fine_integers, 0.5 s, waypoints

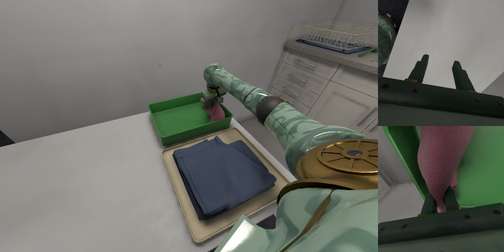R 579 -600 73, 11 -29 -95, 31 92 -24, 15. L 425 245 193, 26 0 -97, 97 0 26, 49. Base. Head -42 42. Camera 174 -56 524, 55 -50 -67, -67 -74 0
57856,-60032,7325,4452,29229,-4074,1500,42530,24518,19291,20769,20861,2814,4894,0,0,0,-7319,7346

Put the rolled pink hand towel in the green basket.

60983,-60082,3977,4096,28824,-5372,1205,42560,24539,19261,20771,20862,2801,4894,-1,-19,0,-7308,7348
